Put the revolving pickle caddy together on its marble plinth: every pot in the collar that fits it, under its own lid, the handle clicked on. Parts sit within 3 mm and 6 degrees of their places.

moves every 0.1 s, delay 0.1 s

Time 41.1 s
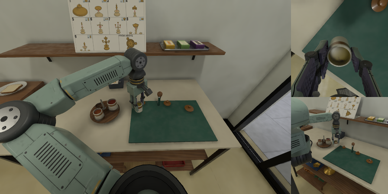C542 R487599347500600500571500570040e422556288

R452488516e495486479
R451488516e496493485
R451489516e496500489
R450488516e497500492
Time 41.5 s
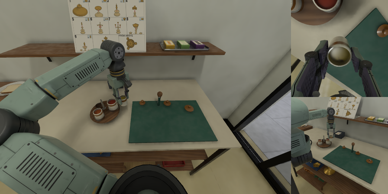C542 R466594354500600500571500570040e419553280

R450488517
R450488517
R452489516
R450490517
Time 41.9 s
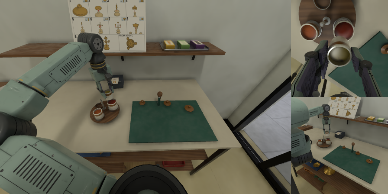C542 R444589361501600500571500570040e418553278

R451496517
R458513514e503495504
R468530511e499503500
R482541507e495514498
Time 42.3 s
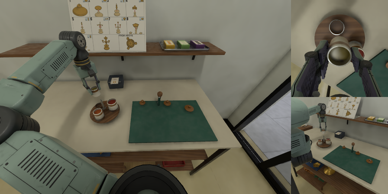C542 R424591367500600499571500570040e419552280

R494546503
R500539501
R501527500
R501514500
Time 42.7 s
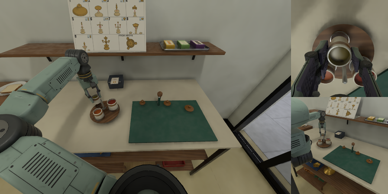C542 R421608368500600500571500570040e417559279

hold
R501500500
hold
R500501500
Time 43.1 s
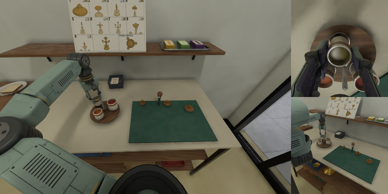C542 R421611368500600500571500570040e417561279

R500505500
R501509500
R501510500
R500509500
